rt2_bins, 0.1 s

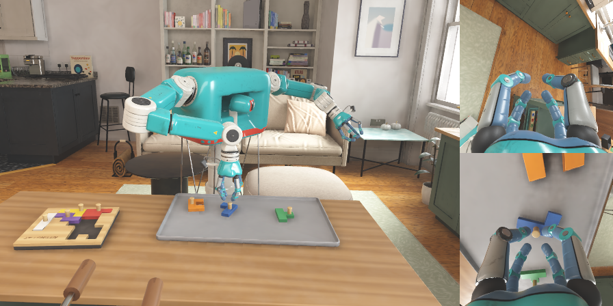R 407 -340 65, 0 -1 -100, 13 99 -1, 29, tips 0 -21 124, 21 0 123, 0 21 123, -21 0 123. L 497 371 178, 75 16 -65, 60 27 76, 30, tips 0 22 123, 22 0 123, 0 -21 123, -21 0 123. Base. Camera 1205 -1142 533, -68 68 -27, 71 71 2

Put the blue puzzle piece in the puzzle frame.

0 128 128 128 128 128 128 196 128 128 128 128 128 128 128 128 128 128 128 128 128 128 128 128 128 128 195 128 128 128 128 128 128 128 128 128 128 128 128 128 128 128
